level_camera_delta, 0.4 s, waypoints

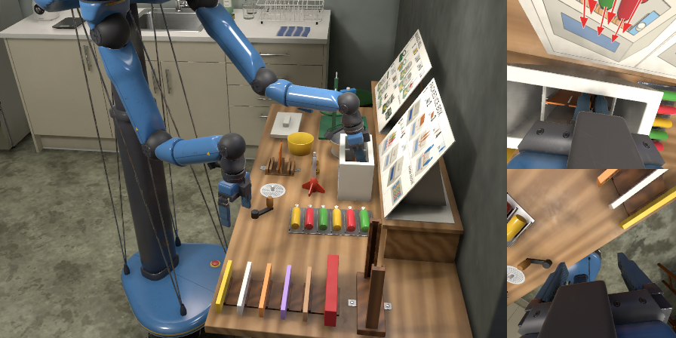R -82 921 1237, 0 100 0, -55 0 -84, 94. L 341 953 1559, 26 97 -4, -15 0 -99, 12. Base. Camera 1063, -2 53 85, 100 3 0

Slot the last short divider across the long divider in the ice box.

R500500500 L500482500 B500500500
